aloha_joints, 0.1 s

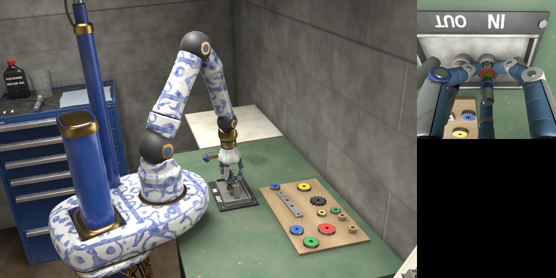R joints -16 30 0 133 1 16 -27, 377 89 52, 1 0 -100, 74 67 1, 19, tips 0 -16 146, 16 10 146, -16 9 146. Torso joints 590. Base. Camera -353 -1115 891, 43 80 -42, 86 -50 -7
[-0.272, 0.528, -0.001, 2.329, 0.009, 0.279, -0.476, 0.14, 0.000, -0.016, 0.146, 0.016, 0.010, 0.146, -0.016, 0.009, 0.146, 0.590, 0.000, 0.000, 0.000]

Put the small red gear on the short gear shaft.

[-0.270, 0.521, 0.000, 2.334, 0.009, 0.279, -0.477, 0.14, 0.000, -0.017, 0.146, 0.017, 0.010, 0.146, -0.017, 0.010, 0.146, 0.590, 0.000, 0.000, 0.000]
